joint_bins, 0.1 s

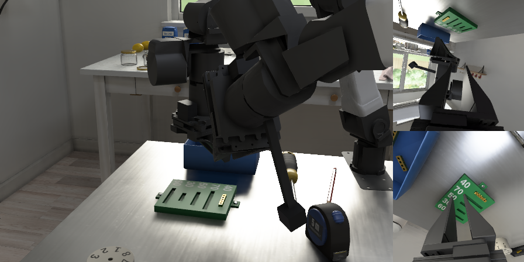R joints 28 21 90 69 92 -17, 355 -165 76, 2 -3 -100, -70 71 -4, 19. L joints 31 -14 127 12 61 -19, 340 47 158, 37 -79 -49, 91 42 1, 24. Camera 320 600 375, 10 -94 -32, -99 -11 0

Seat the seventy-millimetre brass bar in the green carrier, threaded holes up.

121 126 131 127 129 135 66 128 128 128 128 128 128 81
